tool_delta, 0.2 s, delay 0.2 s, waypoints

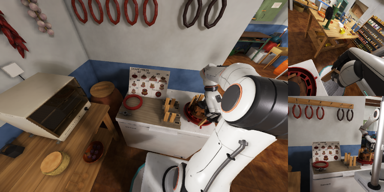R 434 558 350, -1 100 0, 33 1 -94, 8, tips 21 52 176, 33 82 178, 8 82 177, -14 61 80, -31 59 72. Base. Head 12 46. Camera 1637, 0 72 69, 100 0 0

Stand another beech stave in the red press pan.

R643471509497502444492t502521492i498488496m500490496r500500500l501499501 B500500499 E500500
